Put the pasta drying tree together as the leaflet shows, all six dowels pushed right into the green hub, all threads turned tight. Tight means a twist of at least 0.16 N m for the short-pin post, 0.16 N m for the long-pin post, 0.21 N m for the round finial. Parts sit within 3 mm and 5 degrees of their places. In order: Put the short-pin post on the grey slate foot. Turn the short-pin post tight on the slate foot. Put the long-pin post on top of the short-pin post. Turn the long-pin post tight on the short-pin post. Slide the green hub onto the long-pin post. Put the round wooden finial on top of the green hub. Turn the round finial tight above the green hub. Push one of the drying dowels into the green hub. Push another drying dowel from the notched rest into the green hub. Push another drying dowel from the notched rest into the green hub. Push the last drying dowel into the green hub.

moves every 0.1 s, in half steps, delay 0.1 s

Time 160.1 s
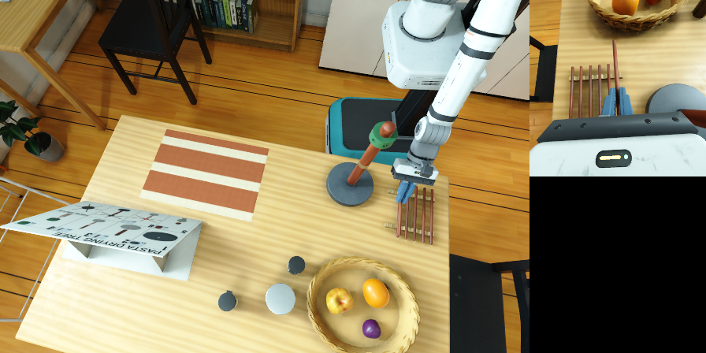C568 R604715316486580442402498521006e625593403

R496382474501496502500
R499380479501496502500
R500380485501496502500
R501380490500496502500
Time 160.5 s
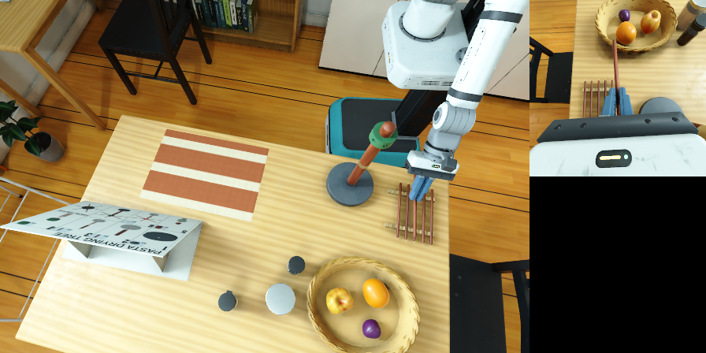C568 R604692312486580442402496519006e628582413

R499380498501494504500
R495378503501494504500
R487380509503492505500
R478384515502490507500
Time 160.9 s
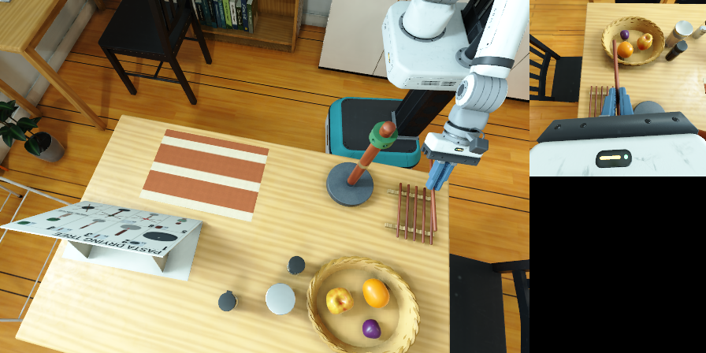C568 R603667312486580442401493514006e630574424

R466390522504486509500
R451396529506482510500
R436408533505476512500
R419426535507472514500
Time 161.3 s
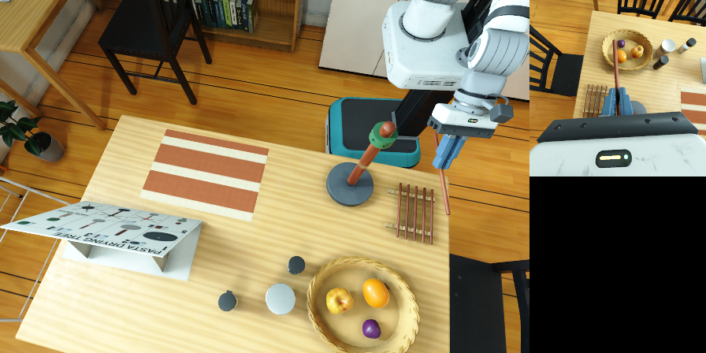C568 R594647317488581443401486502006e629569434

R404448538506470518500
R394468537503468519500
R388484536503466519500
R387496538504466517500
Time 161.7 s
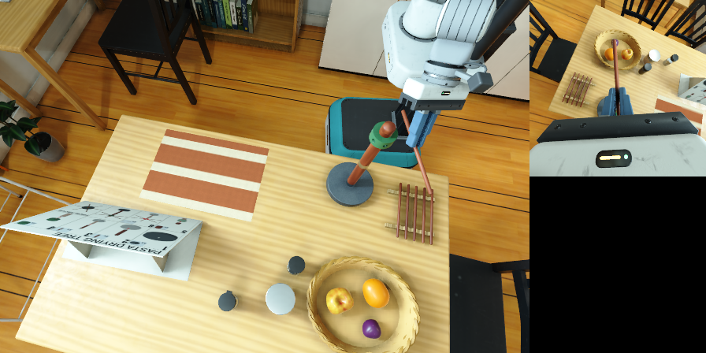C568 R574639325490582443405475479006e622568438

R391504539502464515500
R399508542503462513500
R410510545502460509500
R423510544500460506500
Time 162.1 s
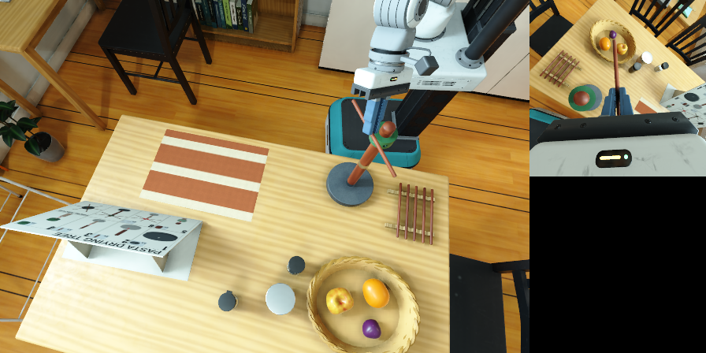C568 R553640334498582443416468456006e611572438

R438510542500458502500
R448508543498458500500
R459508541495458495500
R467506539494460492500
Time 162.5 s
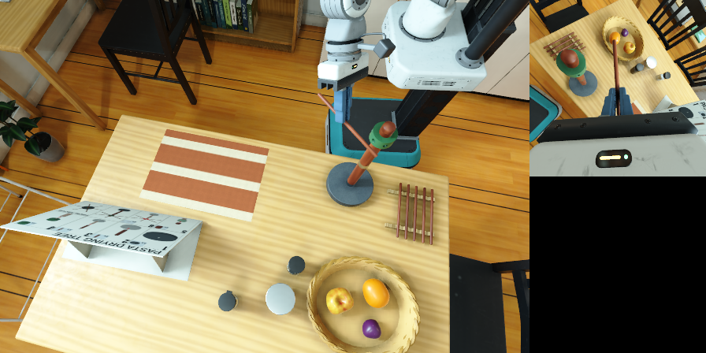C568 R542642342515582444432467434006e601577437

R477504535492464492500
R484502531492468492500
R489500526494472492500
R492498523495478495500
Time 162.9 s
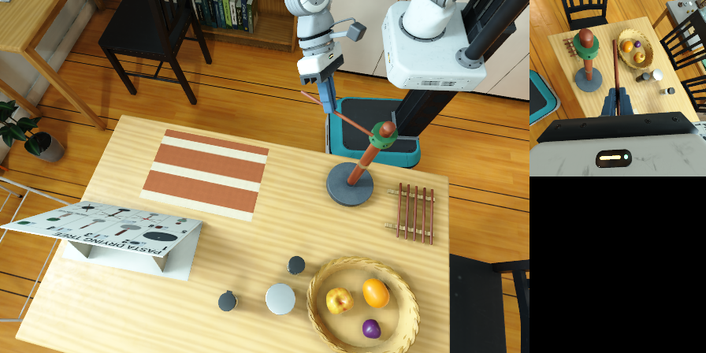C568 R539642349532577445447467422006e592582437

R494500515495486497500
R498500510497492497500
hold
R500498500500498500500
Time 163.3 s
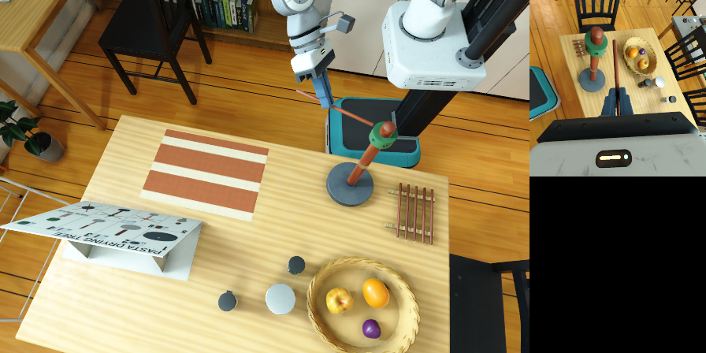C568 R538642351537575446452466419006e590583437

hold
hold
hold
R500506506
R500514515
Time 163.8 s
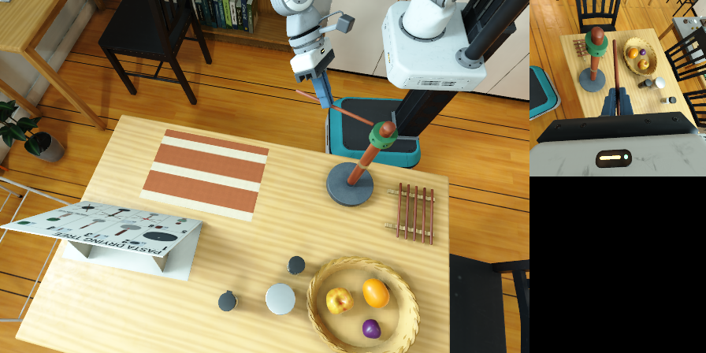C568 R538642351537576446453466419006e590583437

R502528525
R502542533
R506552533500502500500
R508556525
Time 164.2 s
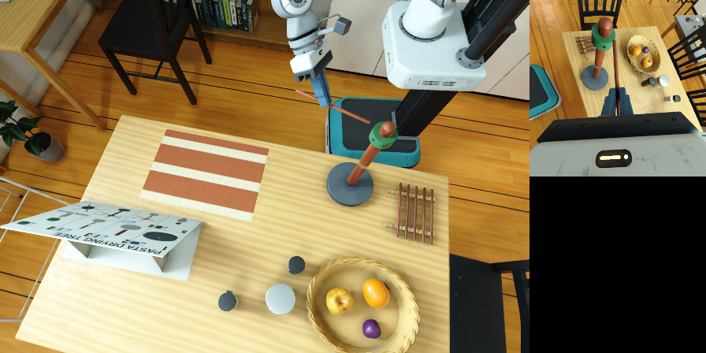C568 R538650357537575446452465419006e590582440

R514548512
R518536502
R517518496
R516506494
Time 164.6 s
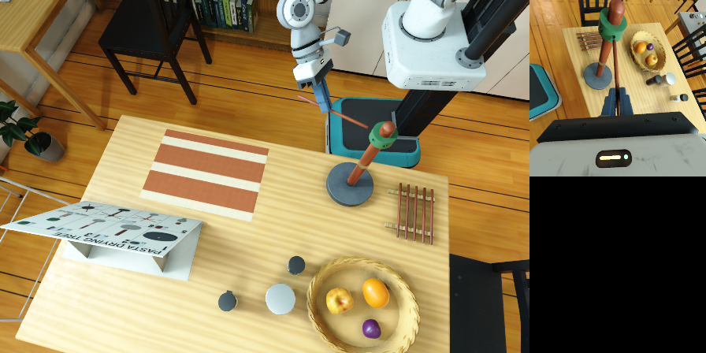C568 R541658358537575446452465419006e591581440

hold
hold
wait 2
R502500499
R507500498
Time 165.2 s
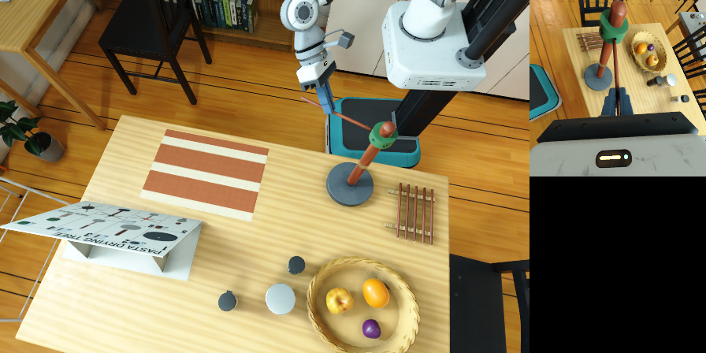C568 R542658357537576446452465419006e591581440

R509500496
R507500496
R507500496
R507500496
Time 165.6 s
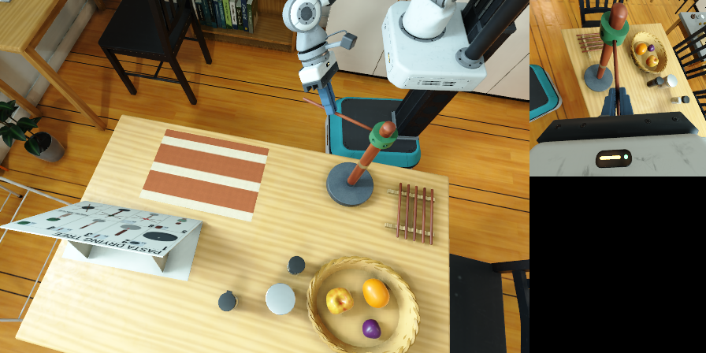C568 R544658357537576446452465419006e592580440

R510498494
R510498494
R510498494
R509500496
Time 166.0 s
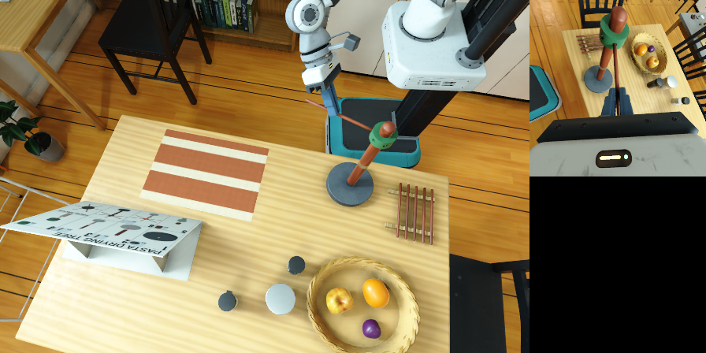C568 R546658355537576446452465419006e593580440

R507500496
R507500496
hold
R505498497
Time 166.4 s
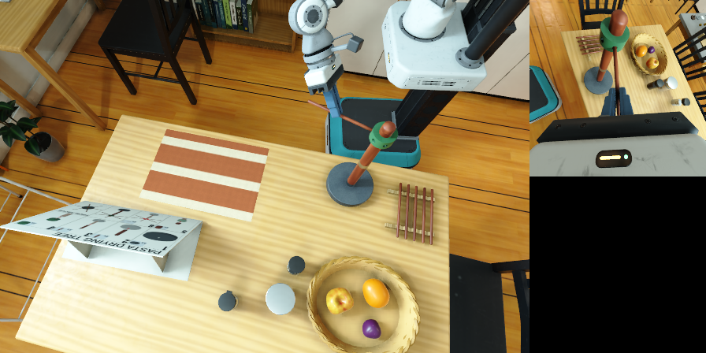C568 R547658355537576446452465419006e594579439

R505498497
R507500498
R500500500
R500500500
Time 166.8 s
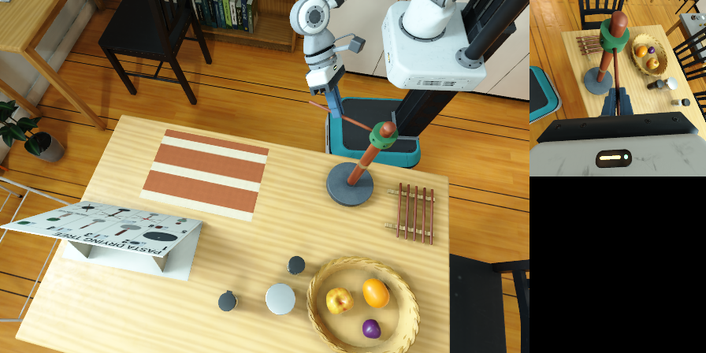C568 R548658354537576446452465419006e594579439

hold
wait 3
R502500500500500500515
hold
hold
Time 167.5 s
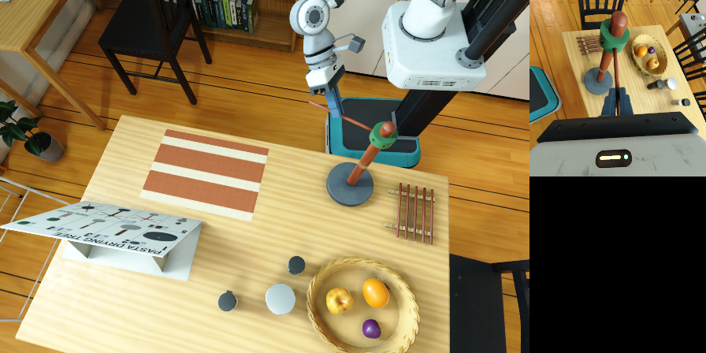C568 R548658354537576446452465419008e594579439

hold
hold
hold
hold
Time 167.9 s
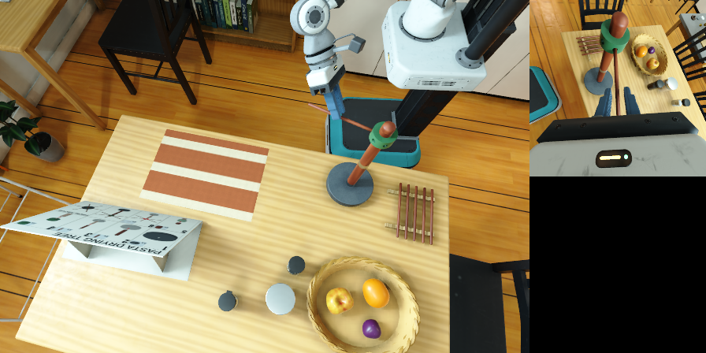C568 R548658354537576446452465419021e594579439

hold
R500490500
R500476500
R502452499
